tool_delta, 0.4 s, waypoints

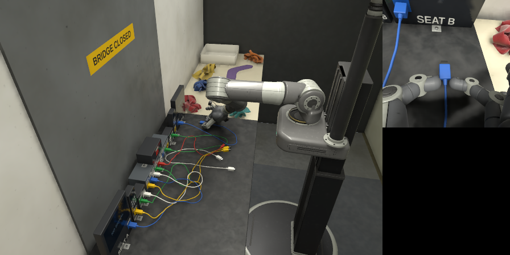R 51 1037 1515, -66 68 31, 34 -10 94, 13, tips 0 -21 158, 30 111 167, 0 16 160, -30 114 165. Camera 1047, -2 58 82, 100 3 0

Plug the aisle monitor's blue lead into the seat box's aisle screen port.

R527491482500496499487t500511494i500498501m500483490r500495503
